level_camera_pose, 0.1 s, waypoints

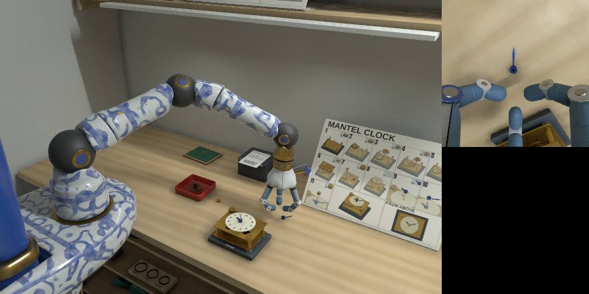R 182 718 996, -1 100 -2, -12 -2 -99, 26, tips 0 -21 132, 18 10 132, -18 10 133. Base. Camera 766, 0 45 89, 100 0 0
R545679499499600498488498401026t500500500i500500500m500500500 B500500500

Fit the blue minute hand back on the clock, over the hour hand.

R550685502501600499494499400025t500501499m500500499
